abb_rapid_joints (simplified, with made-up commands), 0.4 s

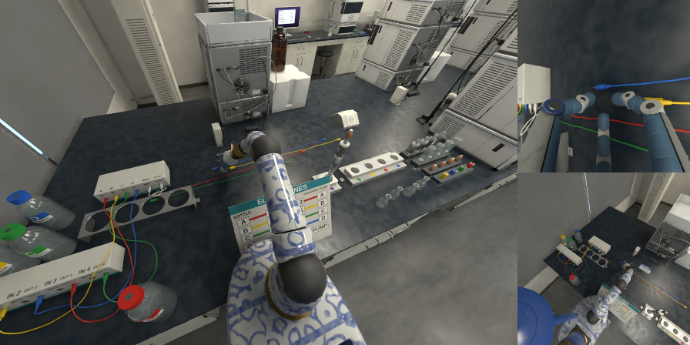R joints 7 65 5 68 -121 -34 -102, 753 80 62, 45 50 -74, -48 -57 -67, 29, tips 0 -23 147, 19 11 146, -20 11 146. Torso joints 575. Base. Camera 14 124 797, 62 -23 -75, -35 -94 0
MoveAbsJ [7.1,65.3,4.7,68.0,-121.4,-34.3,-101.8], v10, fine, tool0;
g_MoveTo 29.3;
Set_thumb [0.0,-22.8,146.8];
Set_index [19.3,11.2,146.5];
Set_middle [-19.9,11.3,146.3];
Set_torso [574.8];
Set_base [0.0,0.0,0.0];

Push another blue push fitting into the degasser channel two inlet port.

MoveAbsJ [7.1,65.8,5.1,67.6,-120.9,-33.6,-102.3], v10, fine, tool0;
g_MoveTo 29.5;
Set_thumb [0.0,-22.3,146.4];
Set_index [19.2,11.0,146.6];
Set_middle [-20.0,11.5,146.4];
Set_base [0.0,0.1,0.0];
